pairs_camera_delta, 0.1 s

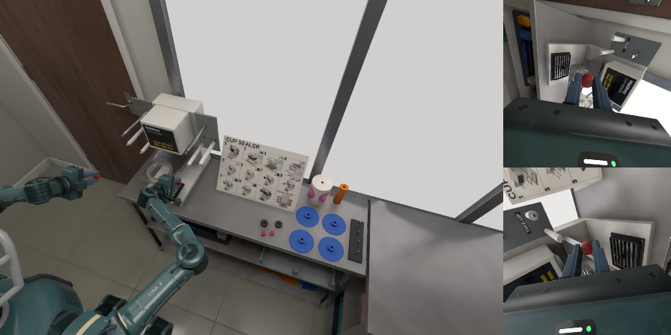R -328 69 1105, 24 -21 95, -21 94 26, 20. L -609 35 968, 24 -20 95, 21 -94 -26, 20. Base. Camera 1077, 3 -64 -76

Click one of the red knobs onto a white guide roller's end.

R: position x=+2 y=+0 z=+2 rotation rx=-0.1 ry=-0.2 rz=+0.0 grip=-20 | L: position x=+1 y=+0 z=+1 rotation rx=-0.1 ry=-0.2 rz=+0.1 grip=-20 | base forward=+1 left=-1 turn_left=-0.1
